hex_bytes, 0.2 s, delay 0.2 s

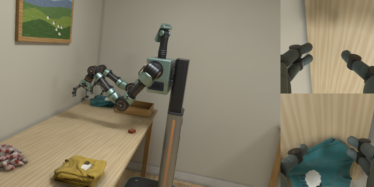R -334 509 2316, -12 99 8, -96 -14 22, 69, tips 0 -43 146, 12 42 146, -12 43 147. L -403 459 1900, -41 91 10, 88 42 -21, 51, tips 0 34 146, 12 -34 147, -12 -34 147. Base. Camera 646, 2 19 98, 99 -12 0

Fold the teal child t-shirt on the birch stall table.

7FF7F67F87F88018017348008008008008008008008008008008077F68008008009A28008008008008008008008008009528007FB
